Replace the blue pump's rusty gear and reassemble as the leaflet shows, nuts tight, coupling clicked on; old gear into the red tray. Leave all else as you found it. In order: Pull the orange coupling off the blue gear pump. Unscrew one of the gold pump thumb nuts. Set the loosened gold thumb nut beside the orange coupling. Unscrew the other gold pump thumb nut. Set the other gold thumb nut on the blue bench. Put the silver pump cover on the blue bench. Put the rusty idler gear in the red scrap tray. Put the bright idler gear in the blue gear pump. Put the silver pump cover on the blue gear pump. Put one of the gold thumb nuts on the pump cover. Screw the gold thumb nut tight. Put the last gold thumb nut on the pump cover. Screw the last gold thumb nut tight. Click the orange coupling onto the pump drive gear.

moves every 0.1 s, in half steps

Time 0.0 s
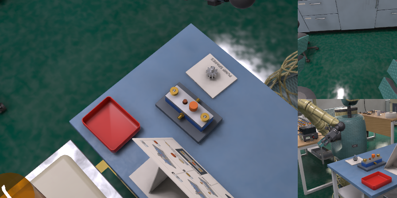C564 R527795503435547559576535555112e583707571

R500500498500500500468
R501498482502492498500
R503496458504480496500
R504494438506472494500e495492476
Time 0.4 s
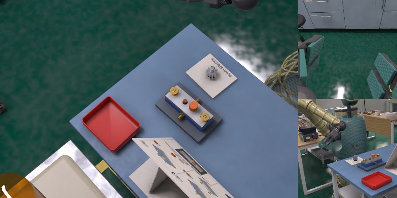C564 R527795497430547554570532563080e583706569

R504494426506466494500e491492474
R502494424506464494500e489496478
R502494422508464494500e468516493
R502492422508462492500e462526499
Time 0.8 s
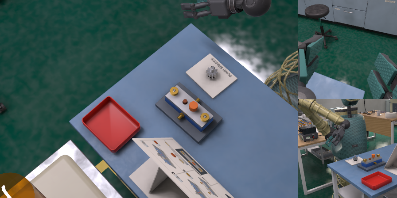C564 R528793481420548537553525581080e579706564

R500494422506462492500e472516495
R504492422506464494500e468518493
R506494420506464494500e456532499
R502496422506462492500e464526497
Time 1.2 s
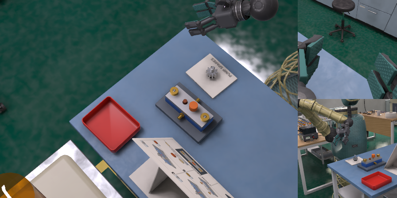C564 R529792463416551518530517594080e572711562

R500494424506462492500e480510491
R504492422506462494500e486504488
R504492420506462494500e486506488
R504494422506462494500e484508488
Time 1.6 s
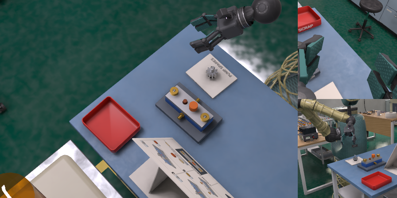C564 R530791447416555498504511599080e568712558

R504494424506462494500e482510487
R502494422508462492500e480512487
R500496424508462492500e478514487
R500498426506464494500e476516487
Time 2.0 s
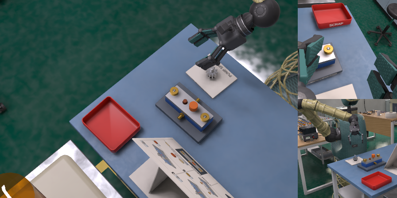C564 R530790430423560479477504597080e564713555

R500498426506464494500e474518487
R498500426506462492500e472520487
R494504430506462492500e470520487
R490506434506462492500e472520485
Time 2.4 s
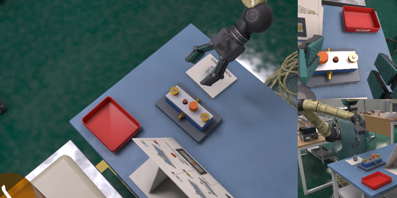C564 R530791414434565463452501588080e558717550

R488510434506462492500e481512481
R482514439504466494500
R478518449504468494500
R481516467502476496500
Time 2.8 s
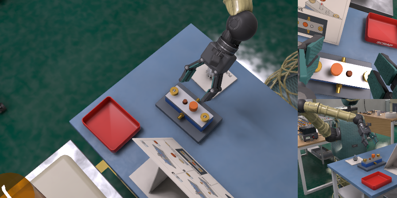C564 R526794402448570452432500574080e553720546

R490506486
hold
R502498500500500500500
hold
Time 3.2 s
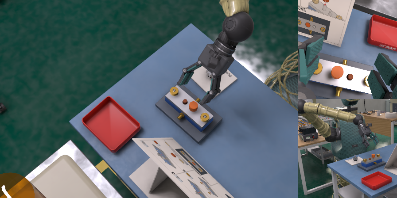C564 R526794401449570451431500572080e552721545

R498500500500500500460
R500514496
R498538492500498500500
R496556488e477520479
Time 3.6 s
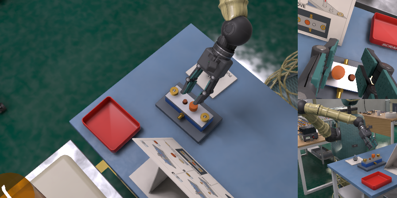C564 R525800400449570450430500571040e550722544

R496564488e471526475
R498560490e475522477
R500552494e479520481
R502536500
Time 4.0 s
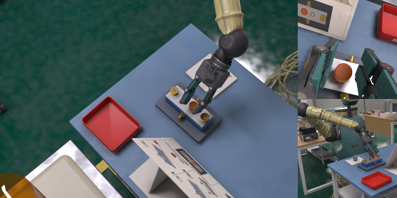C564 R525812398449570450430500571040e545727539

R502520502
R502506500
hold
hold
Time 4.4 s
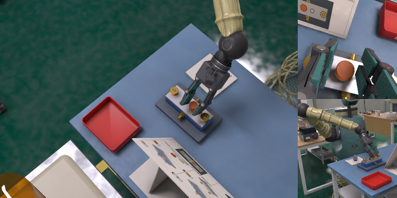C564 R525814398449570450430500571040e544728538

R500500500500500498475
hold
hold
hold
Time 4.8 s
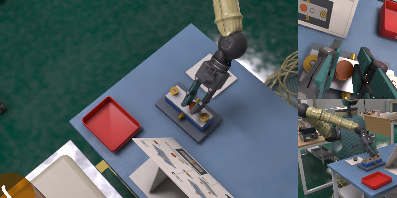C564 R525814398450571450430501571027e544728538

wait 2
R500490500
R500482500
R500474500
R496468502500500502500
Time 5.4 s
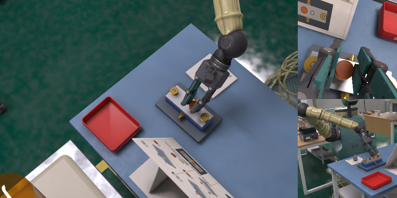C564 R525811398450571450430501571027e545727539

R478474515502504500500e507498520
R453478529502508500500e503506534
R431484544500510500500e501514546
R418490555500510500500e500518552
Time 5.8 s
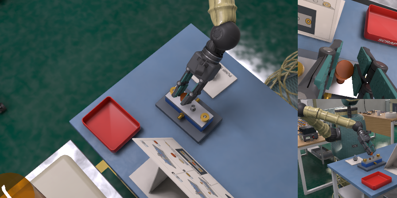C564 R515806404448571453433500575027e546728546

R410498559500510500500e498522552
R408502559500512500500e497524546
R412516557500512502500e493528538
R420530554502512502500e489530528
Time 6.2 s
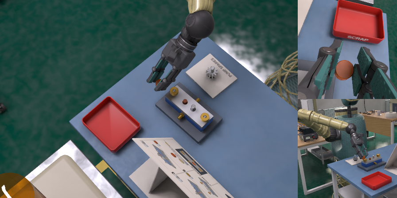C564 R496807417444571457439500580027e545733556

R439556540500514500500e482532511
R461580527500514500500e474534495
R482584511500512502500e472532485
R496576502500508502500e475528481
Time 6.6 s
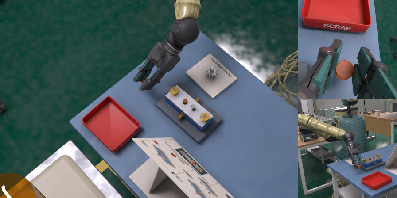C564 R486819424441571462446500584027e541741557

R502560500e479526483
R502542500500502500500
R502522500500502500500
hold
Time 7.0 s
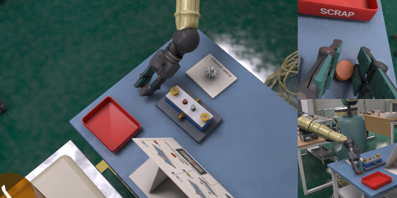C564 R486831424439571464449500586027e537744554

hold
hold
R500500500500500500500
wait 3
R500500498500500500513
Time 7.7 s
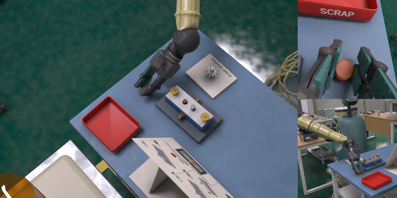C564 R486831424439570464450500586027e537744554

hold
hold
hold
R500492500
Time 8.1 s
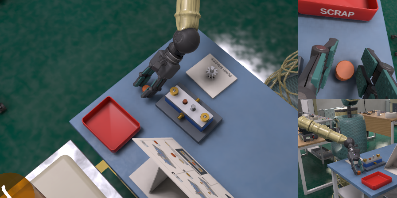C564 R486831424439570464450500586040e537744554

R502472500
R502458498494510494515
R502458498479540481500e504490496
R500468498467564471500e496500490
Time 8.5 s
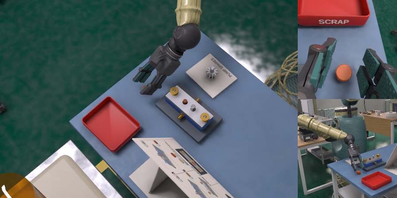C564 R486823424439572467462510592053e539742554

R500472500461574467500e494500486
R502470500457578469500e495498484
R504468498457580469500e497496484
R506472498459580469500e499496482
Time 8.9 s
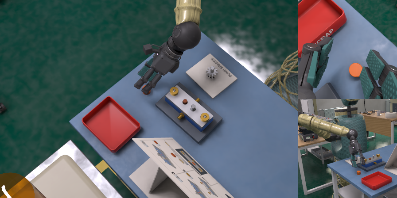C564 R486817424442578478523542588055e538741551

R506474498459580471500e499494482
R508472496459580473500e499492482
R510474496461582475500e501490480
R510478494463582475500e501490480
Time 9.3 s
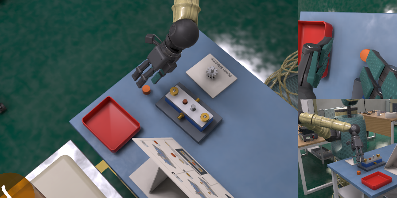C564 R488811423449585486575552541055e538740548

R512480494463582477500e501490482
R514480494463586477500e503488482
R516482495465586479500e505486480
R518484491467586479500e505484478
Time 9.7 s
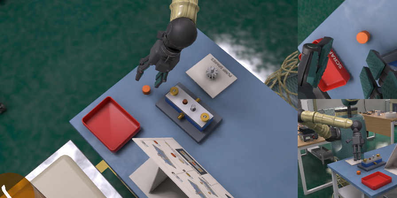C564 R491807422457590492588539473055e539737544

R520488491471588481500e507482476
R522490491473590481500e507480472
R526494491475590481500e509480470
R528494489479590483500e509478470
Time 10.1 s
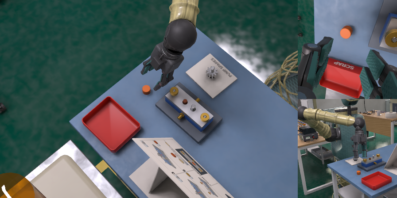C564 R496805420467594497553516417055e540733538

R530498487481590483500e509478466
R530500487483592483500e509480468
R530502489485592482500e511482470
R530502489485592482500e511482476
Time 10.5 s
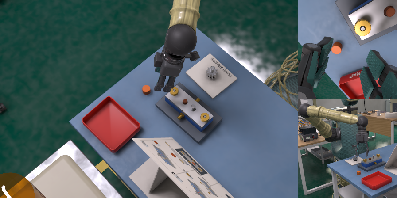C564 R503805418480598503487500401055e543728531

R530502489485592484500e513482480
R526506489486592486500e512482484
R524510491488592486500e512482484
R520510491490586486500e512482486
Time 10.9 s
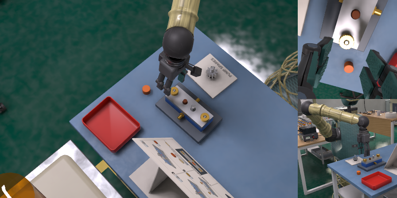C564 R509807416493600502426496433055e545724527

R514510494494572488500e510486488
R506510498498550492500e506492490
R502506500500524496500
hold
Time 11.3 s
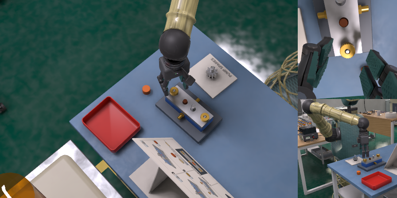C564 R511809415500600501406501466055e547722525

hold
R500500500
R500508498500500500482
R500524498
